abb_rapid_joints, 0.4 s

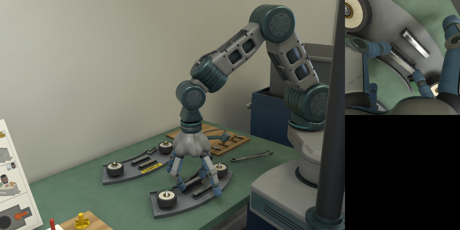R joints 33 -103 23 111 0 45 -30, 321 255 44, 0 0 -100, -19 98 0, 63, tips 0 -41 156, 98 0 155, 0 41 157, -97 0 156. Torso joints 564. Camera -448 787 582, 80 -49 -34, -53 -85 -4
MoveAbsJ [32.7,-103.4,23.5,111.3,0.1,45.3,-30.1], vmax, fine, tool0;
g_MoveTo 62.9;
Set_thumb [0.0,-40.8,156.2];
Set_index [97.6,0.0,155.4];
Set_middle [0.0,41.1,157.2];
Set_ring [-97.3,0.0,155.9];
Set_torso [564.3];

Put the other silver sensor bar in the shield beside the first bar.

MoveAbsJ [32.7,-103.3,24.6,111.7,0.1,43.9,-30.1], vmax, fine, tool0;
g_MoveTo 48.1;
Set_thumb [0.0,-15.0,145.7];
Set_index [97.3,0.0,155.5];
Set_middle [0.0,-2.0,136.2];
Set_ring [-97.0,0.0,155.4];
